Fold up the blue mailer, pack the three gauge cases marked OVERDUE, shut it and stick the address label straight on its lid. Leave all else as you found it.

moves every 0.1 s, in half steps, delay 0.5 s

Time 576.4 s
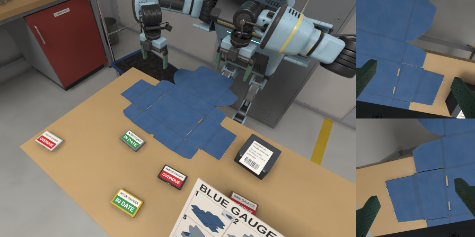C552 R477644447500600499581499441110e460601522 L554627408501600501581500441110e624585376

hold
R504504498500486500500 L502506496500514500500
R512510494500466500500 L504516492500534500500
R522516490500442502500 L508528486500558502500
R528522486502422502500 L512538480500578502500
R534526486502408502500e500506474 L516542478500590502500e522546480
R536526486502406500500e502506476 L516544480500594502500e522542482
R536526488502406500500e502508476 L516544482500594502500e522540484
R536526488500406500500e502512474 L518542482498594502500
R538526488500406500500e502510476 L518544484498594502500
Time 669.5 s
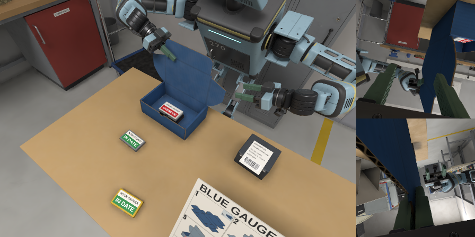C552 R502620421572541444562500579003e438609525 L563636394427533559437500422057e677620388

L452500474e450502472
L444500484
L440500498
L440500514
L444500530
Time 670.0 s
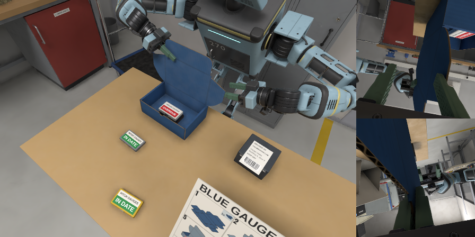C552 R501620421572541443562499578003e438609525 L549636394426534558438500422056e665624379

L452500542
L462500552
L472500554500502500473e476494492
L484502544e486490494
L492500530500500500460
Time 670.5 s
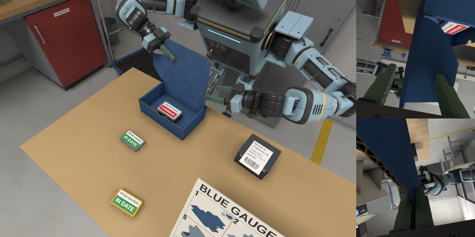C552 R501620421571541442563500578003e438609525 L535636391426534558438500421057e651625372

L496502512500500500463
L496500500
L496500500
hold
hold
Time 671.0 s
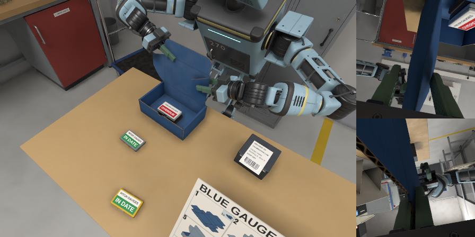C552 R501620421571541443563500578003e438609525 L526636403426534558438500422037e643624370

R500502496500504500519
hold
hold
hold
R494498504
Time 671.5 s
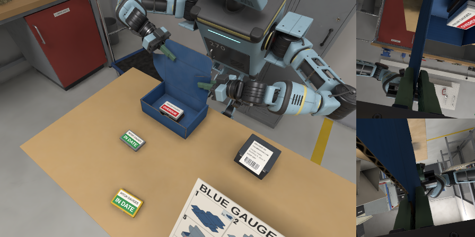C552 R501620421572541444561499579003e438609525 L525636403426534558439500421009e643624369

R464494528
R430490557500500502500
R417490573502500504500e503508584
R427496575506500506500e509500578
R463518580508500510500e513504576
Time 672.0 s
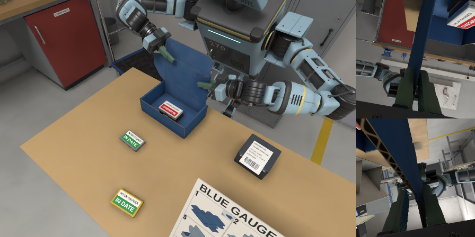C552 R501620421571541443563499578022e438609525 L525636404426534558438500421008e643625369

R499546578510498512500e515510572
R502570550508498508500e510514548
R488576512
R474556476
R468528454
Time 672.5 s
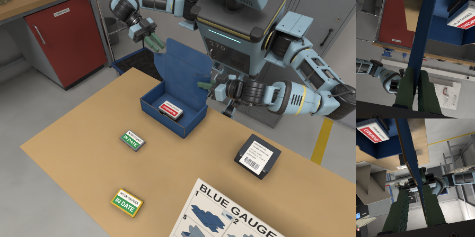C552 R484619437569544443563500577022e439611541 L525636403426534558438500421008e643624369

R476508442
R490504440 L500500500
R505506438502500500500 L498500498506504496500
R513508436506502498489e493490430 L494500492514504490500
R515512432510502494500 L486502486522504484500
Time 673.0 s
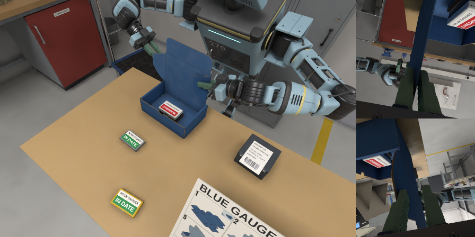C552 R481634442568550446562500578021e441615550 L525636403426534558438500421008e643625369

R511518434512500490500 L480506478528502478500
R498530446516500488500 L474514470540500470500
R484536456518500486500 L468518464548500464500e438530491
R480544464520500484500e504518448 L466526462552500460500e432552497
R482548472520500484500e506524454 L468532464552500460500e432562503
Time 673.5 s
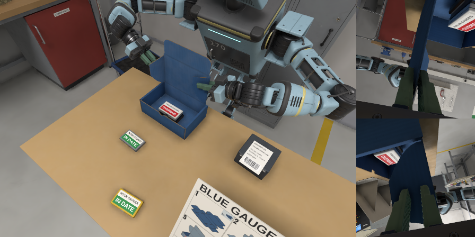C552 R480635426568550447563497578011e438615534 L524636402428534560438508422008e642624369

R486546478518502486500e508534462 L472536470548500462500e438558509
R490546486518502486500e508542470 L476536476544498468500e446554512
R494530492 L484524486526498480500e468534510
hold
R502500500500500500500
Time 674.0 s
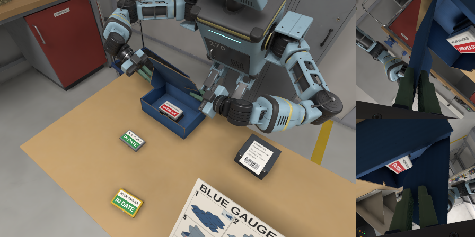C552 R477645414575549455561476576010e439618517 L517640393438529573448555435008e628630367

L498502502500500500500
R502500500
hold
hold
Le502488496
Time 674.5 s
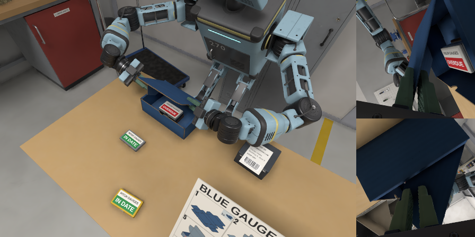C552 R475652411578547459559465573010e440625510 L513645388443521579462578451008e617640369

Le504478494
Le502468492
L498502500500500500500e502466492
Le502470494
hold
hold
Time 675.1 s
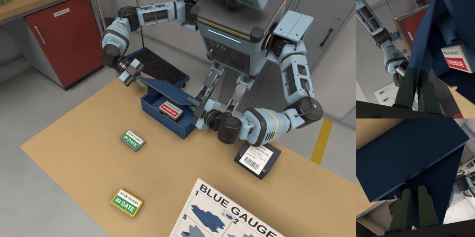C552 R475652411578547460559464573010e440625510 L513645388443521580462579452008e618639369

hold
R480482512500498506490
R462456520498498514500
R462418502498498522500
R478390476498496528500e508424470
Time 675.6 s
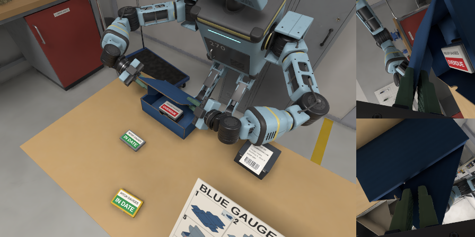C552 R475652411578547460559464573010e440625510 L513645388443521580461579452008e618632367

R498378452496494532500e518410442
R515390438498496532500e529416426
R547430424498496530500e539432418
R577462411496496530500e547442414 L500502500
R595494405496496530500e557454408
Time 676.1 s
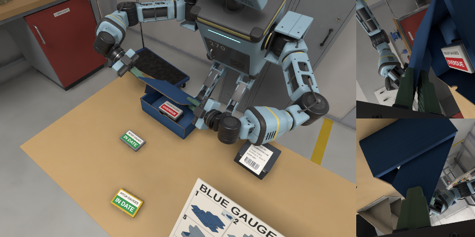C552 R469640413573556460561472574000e439620512 L513645388443521580462579452008e618632367

R591504407496496528500
R551526426498498518500
R508542446
R484556460
R482560468500500500500
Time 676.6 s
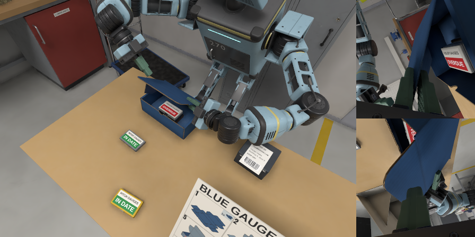C552 R481620393556573462563492577000e448599492 L513645388443521580462579452008e618632367

R490564478504500498500
R494566492508500494500e504532486
R502568508514502488500e500534490
R510564518518502486500e498534494
R508546514514500492500
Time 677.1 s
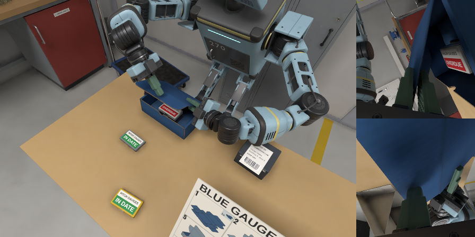C552 R488629377549579462562499578000e459599475 L512646388442522579463579452009e618632367

R502524506506500498500
hold
hold
hold
R500506502
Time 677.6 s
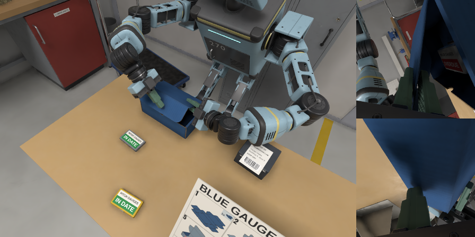C552 R489643377556578470561486578000e461607471 L513647388443522579464579451009e618632367

R502508506502500498500
R516522522514500490500 L498496500502500504500
R526538536522500484500 L496500500506500502500
R520546528518500486500 L492510494518500492500e482532506
R506544512510500492500 L488522488528500482500e470552512
R496540496 L488532486534500478500e466558516
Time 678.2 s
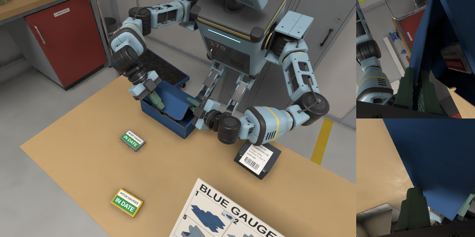C552 R489644377556578471561485577000e461608470 L513646388443522579463579451008e618632367

R492532490502498498500 L490532488534498478500e470552518
R494518492 L492526492524498486500
hold
hold
hold
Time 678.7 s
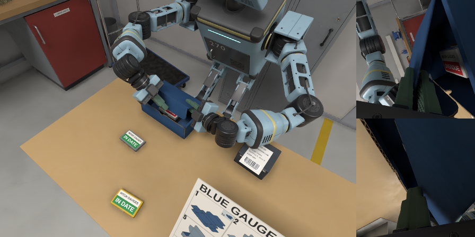C552 R493652382563575480560470574000e460614470 L512648387446518582468586460008e615637368

L500508498498498498500
R498500498500500500500 L500508498494498496500e504504500
R484488484490500508500 L500508498494500496500
R472474472480500516500
R472442480480500516500e494458510
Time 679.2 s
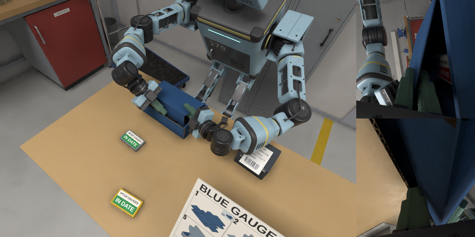C552 R491656380563575481559470575000e463616468 L510651386447512584478594473008e610643371

R482424502484500512500e480448526
R508436538494500512500
R531466574506498512500
R533490570506498508500
R522524540
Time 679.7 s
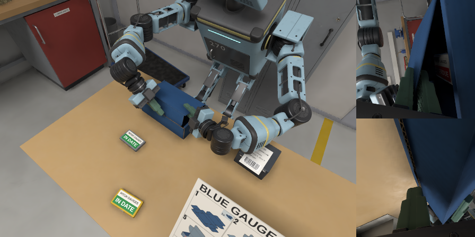C552 R488652377558577474561481577000e463614468 L510652386447515584479593471008e611643371

R510532514
R504518504
hold
hold
L500500500498500502514
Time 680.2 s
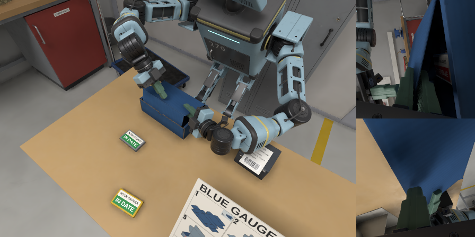C552 R492642389550582473562488578000e454604479 L510652386447515583480593471008e610644370

L502502500492498500500
L506504496488498498500e508496500
L520500474488500496500
L534494450492500498500
L543492434
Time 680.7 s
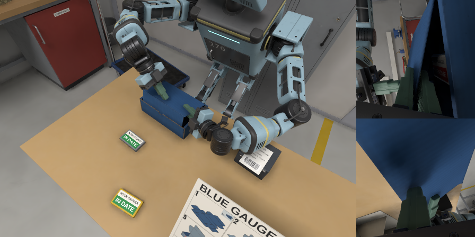C552 R492644390550582472562488578000e453605481 L510652386447515583481594471009e610644370

R500508500 L545490436
R496520496 L544488460e516498498
R494532492 L544484484e530508502
R492540490 L546484508500500498500
R492544490 L546482524
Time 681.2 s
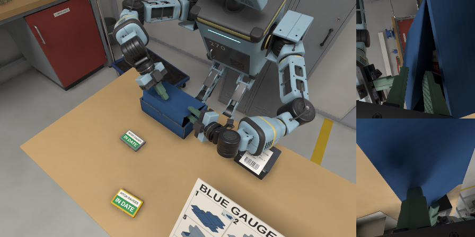C552 R493645390550582473562488578000e453605481 L515652378447523581483591463022e613642370

R494540492 L542484532
R496534494 L536486530
R498526496500500502500 L524490522
R498520498e502500496 L512494514
R498512498 L504498506
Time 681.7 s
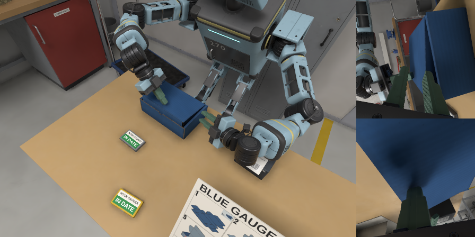C552 R491651389551582473561487578000e453608480 L528648372447523581483591463022e620641370

hold
hold
hold
hold
hold
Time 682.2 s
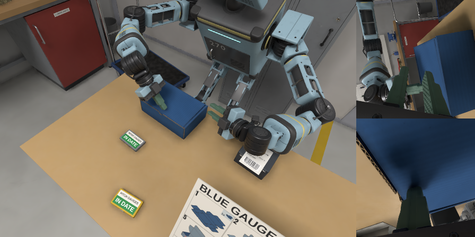C552 R491657388550582473562488578000e454611479 L535645379447524581483591463022e631642370

L498502498
L496502496
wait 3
R498492498 L510502498492512506500
R502468500502502498538 L524504498482526512500
R526442504510512486500 L536502498474538520500
R552432512520522472500 L546504498468548524500e472480492
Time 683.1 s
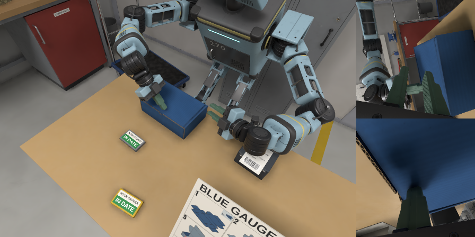C552 R491657388551582473561488578000e454611479 L534645378447523581483591463022e631642370

R576440515526528462500 L552506496464552526500
R586454517528532458500e496494506 L552506494462552526500
R590462517528532456500e494498508 L550506492464552524500
R592462517530532454500e492506512 L550506492466550522500
R590464517530534454500e490520510 L546504492478532516500e512480496
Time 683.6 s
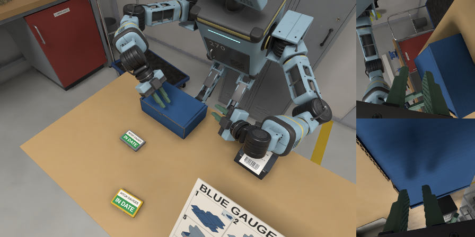C552 R494649388555580474565479573028e454609479 L540646378461530587465582456022e628641370

R586464515528532456500e490526510 L542500492490512508500e532482498
R570472513522526464500e494522506 L542502494e538486500
R548480508516518476500e496516504 L540500494e538488502
R522490504508508488500 L532500496e528488500
L522500496
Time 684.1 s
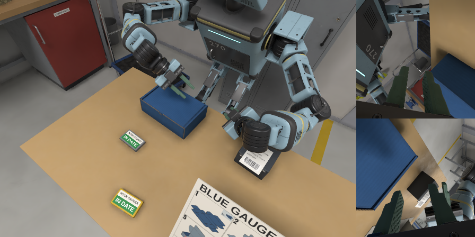C552 R518637393576560474565437542038e453608480 L554648376492553585428555459022e622636368

R500498500500500498500 L510500498
hold
hold
hold
L500500500
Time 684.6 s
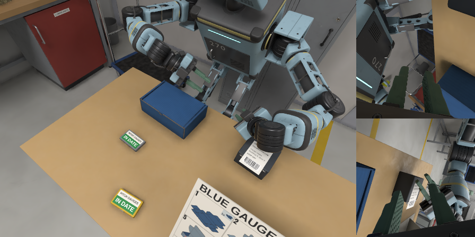C552 R531632395583546468554418521038e451612482 L564648374493554584426553459022e632632368

hold
L502498502
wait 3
B503499504
B511499514
L498502498 B523498529
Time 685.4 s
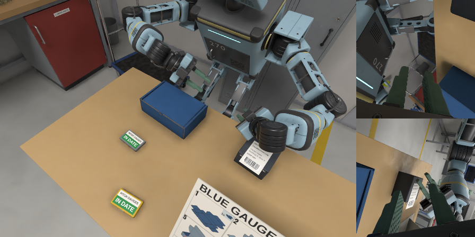C552 R531632395583546468553418521038e451613482 L565647374493554584426553459022e633632368

B536498545
B546498557
B552498565
B556498571
B557498572
B556498571
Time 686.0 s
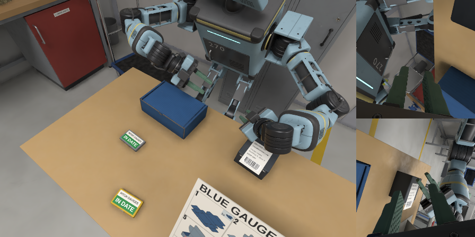C552 R533631390584546472552418523038e449613473 L567647371490555583427553456022e636632367

B550498564
B543498554
B533499542
B521499527
B509499512
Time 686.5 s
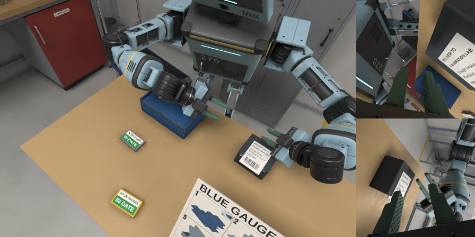C552 R545632359589546493545418535038e444613419 L583647348470555578440553440022e651632362

hold
hold
hold
hold
hold
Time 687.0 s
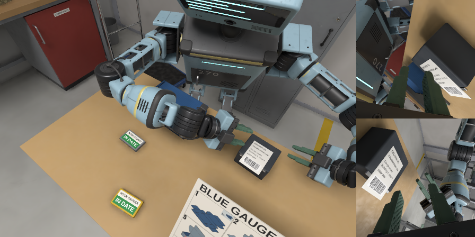C552 R559632337589546510538418543038e449613379 L599648333456554572452553430022e663632360

hold
hold
R496516490
R490534480
R486554470
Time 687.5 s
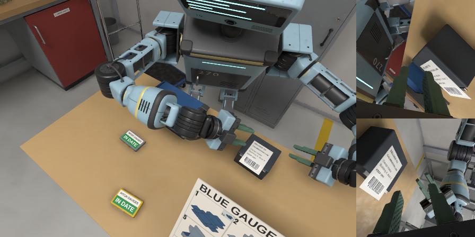C552 R559632337588546510538418543038e449613378 L599648334456554571452553430022e663632360

R482564462
R480570458e510540496
R486568462
R516556478
R546544496
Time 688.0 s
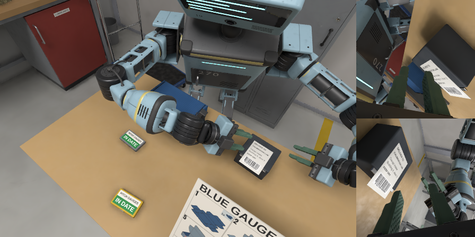C552 R558636334589545510538418543038e449615378 L599648334456554571452553430022e663632360

R556534506
R548526506
R530510506
R518498506498502500482e506486496
R510490508e502480496
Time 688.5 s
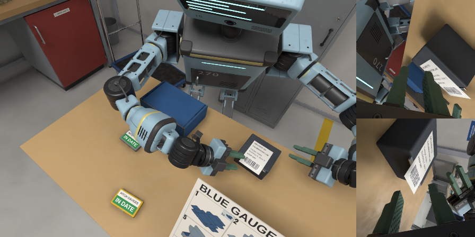C552 R557653326589545510537418543038e454626376 L599648334456554571453553430022e663632360

R508488506500500500464e502488498
R504490504e500496500
R502494502e500498500
Re500498500
hold
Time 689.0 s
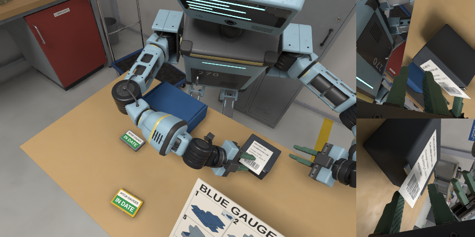C552 R567657327589545509538418543029e460628373 L599647334456554571452553430022e663632360

hold
hold
hold
hold
R502498504
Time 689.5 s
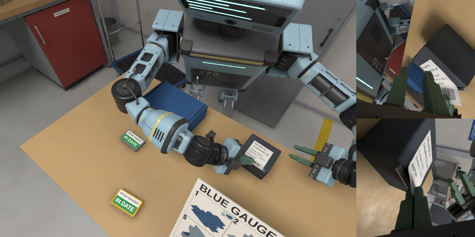C552 R568655328589546509538418543000e460626373 L599648334456554571452553430022e663631360

hold
hold
hold
R502490504
R504476506
R506466508
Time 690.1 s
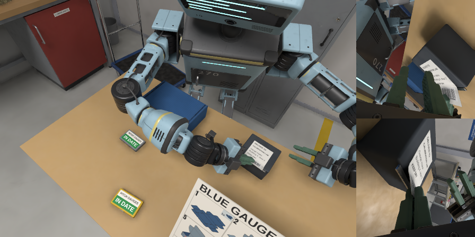C552 R568655328589545509538418543000e460626373 L599648334456554571452553430022e663631360

R508462510
R510458512
R512454512
R510448510
R508448506
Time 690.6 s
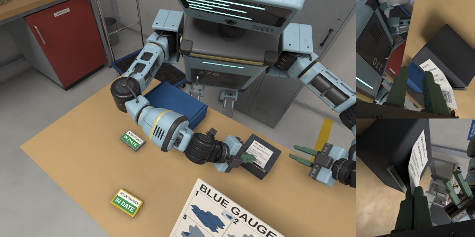C552 R568652329589545509538418543000e460625373 L599648334456554571452553430022e663631360

R502454502e504466498
R498464498e498472502
R498480498e498486502
Re498498502
R500500500
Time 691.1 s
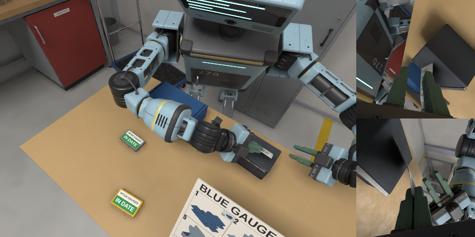C552 R571639332589546509538418543000e460618373 L599648334456554571452553430022e663631360

hold
R496502502 L496500502498502502500
R476500518 L476500518490510508500
R452500538 L452502536480520514500
R423498561 L426502555468532524500
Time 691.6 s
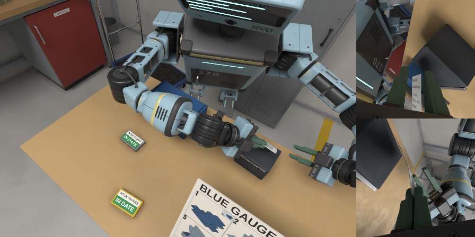C552 R571633332589545509538418543000e460613373 L599647334456554571452553430022e663631360

R407498575500498500500e399498561 L409502565462542530478
R399500583e397496573 L399502573458546532500e466514480
R399500583e403502581 L399502573458544534500e460512478
R399498583e409506591 L401500571458544534500e452512476
R399500583502496500500e415510599 L399502571458544534500e438514473
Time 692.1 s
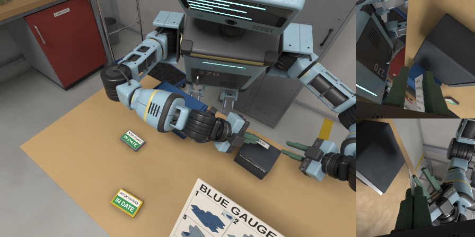C552 R564633338589546509538418543000e454613376 L592648339459558570441542431022e662633360

R397498583e423510609 L397500571456546534500e428514471
R397498583e431512617 L397500571458544534500e418510471
R397498585500496500500e441512626 L395500571458544534500e412508473
R397500585e451510632 L395500571456544534500e404504477
R399500583e465506636 L397500569456544534500e400500483
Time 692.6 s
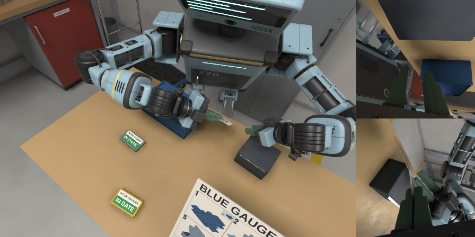C552 R537633359588546509538418543000e428613396 L566648358466572560411495455017e653637355

R403500579 L401498567460544534500e398496489
R421498565 L420498555468534526500
R444498544502496500500 L444500538478524518500
R472498522 L472500516488512510500
L492500502
